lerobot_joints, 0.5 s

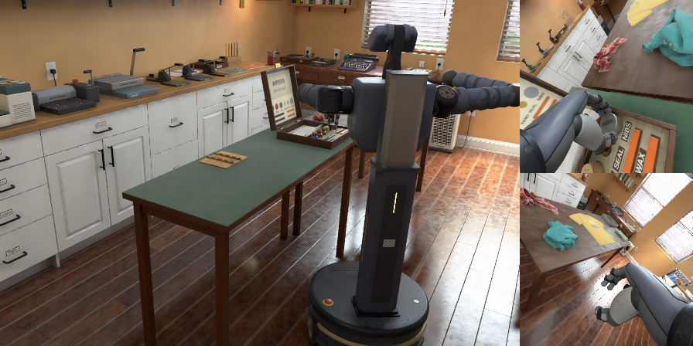R joints 125 84 -118 120 60 -61 53, 520 -398 983, 17 -3 -98, 97 -16 18, 39, tips 15 20 124, 24 74 126, 7 74 125, -10 40 66, -21 39 59. L joints 83 11 -92 59 51 -68 71, 719 59 837, 0 -1 -100, -97 -23 0, 35, tips 15 -23 124, 24 -72 125, 6 -72 125, -10 -43 56, -22 -42 51. Torso joints 612. Base. Camera -1725 606 1510, 93 -6 -37, -5 -100 3
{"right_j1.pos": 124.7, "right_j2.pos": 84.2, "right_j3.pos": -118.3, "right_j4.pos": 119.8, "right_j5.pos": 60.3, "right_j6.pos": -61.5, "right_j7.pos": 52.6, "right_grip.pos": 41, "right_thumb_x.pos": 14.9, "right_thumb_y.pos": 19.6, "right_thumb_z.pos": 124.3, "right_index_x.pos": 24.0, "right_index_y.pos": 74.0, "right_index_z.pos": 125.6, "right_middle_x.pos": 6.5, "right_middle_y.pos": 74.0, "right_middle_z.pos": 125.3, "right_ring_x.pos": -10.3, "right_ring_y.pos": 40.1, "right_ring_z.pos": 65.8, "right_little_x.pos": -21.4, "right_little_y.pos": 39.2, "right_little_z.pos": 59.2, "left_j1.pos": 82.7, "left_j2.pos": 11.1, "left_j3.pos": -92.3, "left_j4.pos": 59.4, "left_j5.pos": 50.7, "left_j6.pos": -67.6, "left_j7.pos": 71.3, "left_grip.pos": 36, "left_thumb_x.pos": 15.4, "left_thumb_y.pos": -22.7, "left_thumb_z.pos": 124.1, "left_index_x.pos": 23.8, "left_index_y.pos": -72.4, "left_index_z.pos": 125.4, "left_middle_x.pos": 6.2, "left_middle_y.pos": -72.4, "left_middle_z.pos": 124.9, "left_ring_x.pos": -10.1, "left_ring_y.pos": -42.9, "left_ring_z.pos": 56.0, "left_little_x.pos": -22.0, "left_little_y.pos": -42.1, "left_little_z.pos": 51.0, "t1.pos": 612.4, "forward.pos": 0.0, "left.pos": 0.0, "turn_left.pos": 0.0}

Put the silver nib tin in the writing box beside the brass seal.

{"right_j1.pos": 124.7, "right_j2.pos": 84.1, "right_j3.pos": -118.3, "right_j4.pos": 119.7, "right_j5.pos": 60.3, "right_j6.pos": -61.4, "right_j7.pos": 52.6, "right_grip.pos": 41, "right_thumb_x.pos": 15.0, "right_thumb_y.pos": 19.5, "right_thumb_z.pos": 124.3, "right_index_x.pos": 23.9, "right_index_y.pos": 73.6, "right_index_z.pos": 125.6, "right_middle_x.pos": 6.5, "right_middle_y.pos": 73.6, "right_middle_z.pos": 125.2, "right_ring_x.pos": -10.4, "right_ring_y.pos": 40.1, "right_ring_z.pos": 65.7, "right_little_x.pos": -21.6, "right_little_y.pos": 39.5, "right_little_z.pos": 58.6, "left_j1.pos": 82.7, "left_j2.pos": 11.1, "left_j3.pos": -92.3, "left_j4.pos": 59.3, "left_j5.pos": 50.7, "left_j6.pos": -67.5, "left_j7.pos": 71.3, "left_grip.pos": 42, "left_thumb_x.pos": 15.1, "left_thumb_y.pos": -19.4, "left_thumb_z.pos": 124.4, "left_index_x.pos": 23.7, "left_index_y.pos": -75.6, "left_index_z.pos": 125.5, "left_middle_x.pos": 6.2, "left_middle_y.pos": -75.5, "left_middle_z.pos": 125.1, "left_ring_x.pos": -10.2, "left_ring_y.pos": -43.2, "left_ring_z.pos": 55.8, "left_little_x.pos": -21.7, "left_little_y.pos": -42.2, "left_little_z.pos": 51.2, "t1.pos": 612.4, "forward.pos": 0.0, "left.pos": 0.0, "turn_left.pos": 0.0}
